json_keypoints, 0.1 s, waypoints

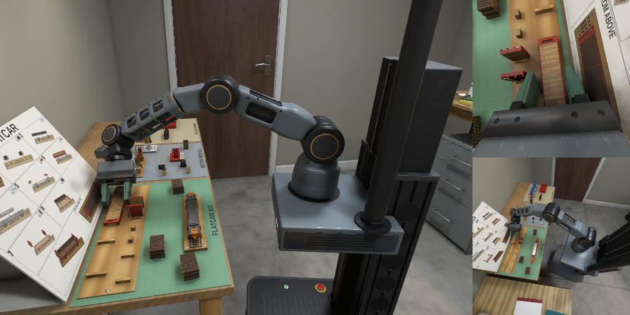R 623 137 29, -17 75 -64, 97 22 0, 44. Base. Camera 274 815 477, 3 -91 -42, -100 -4 1
{"arm": {"points": [643.9, 47.2, 105.9, 591.9, 130.0, 29.2, 654.6, 144.3, 29.2]}, "base": [0.0, 0.0, 0.000]}

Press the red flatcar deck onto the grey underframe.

{"arm": {"points": [643.7, 47.2, 105.1, 600.9, 132.4, 28.8, 645.0, 142.5, 28.8]}, "base": [0.1, 0.0, 0.001]}
